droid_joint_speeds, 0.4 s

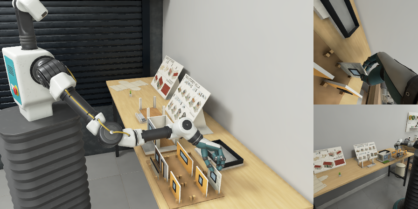R joints 20 41 62 -2 -53 7, 455 -693 103, -20 -54 -82, 92 -39 3, 15, tips 15 32 124, 24 62 125, 6 63 125, -10 40 66, -21 39 60. Torso joints 444. Base. Camera -354 -1246 788, 61 70 -38, 76 -65 0

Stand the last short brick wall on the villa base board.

[0.00, -0.01, -0.01, -0.01, 0.01, 0.01, 0.98, 0.000, 0.012, 0.000, 0.000, -0.015, 0.000, 0.000, -0.012, 0.000, 0.000, 0.000, 0.000, 0.000, 0.000, 0.000, 0.000, 0.000, 0.000, 0.000]
